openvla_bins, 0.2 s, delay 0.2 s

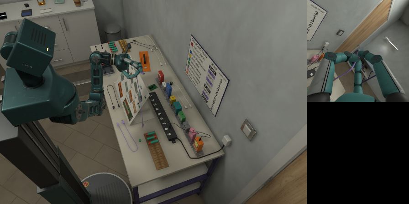R -67 -156 1113, 82 45 -36, -55 43 -72, 1, tips 0 -7 137, 8 5 155, -8 5 136. Base. Camera 1298, 1 -64 -77

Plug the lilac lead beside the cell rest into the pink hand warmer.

128 128 128 128 128 128 0 128 128 128 128 128 128 128 128 128 128 128 128
